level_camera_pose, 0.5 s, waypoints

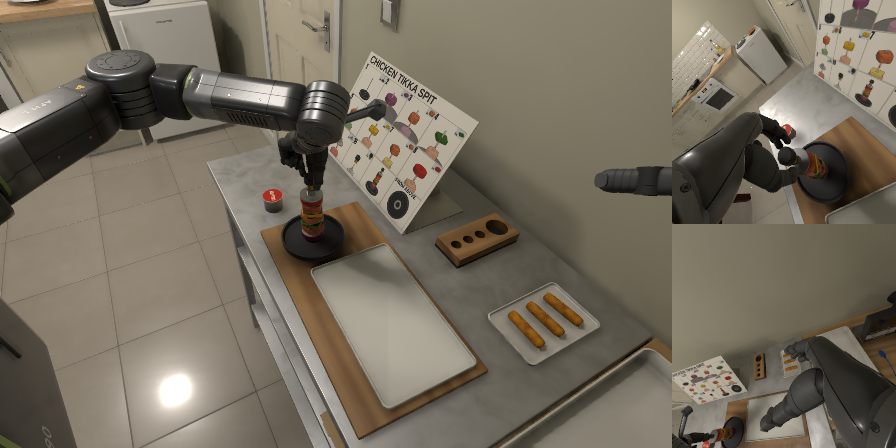R 240 171 207, -26 57 78, 95 29 10, 96, tips 15 -12 123, 21 106 124, 4 106 125, -13 107 122, -28 104 102. L -41 481 628, 1 100 0, 41 0 -91, 36, tips 15 -21 124, 24 -72 126, 6 -72 125, -10 -40 66, -21 -39 59. Camera 675, 1 70 72, 100 -2 0
R560543302474557578595529510096t500500500i500500500m500500500r500500500l500500500 L490620407501600500541500409036t500500500i500500500m500500500r500500500l500500500

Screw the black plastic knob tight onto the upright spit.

L490620407500600500561500421030t500495500i500503500m500501500r500499500l500500501
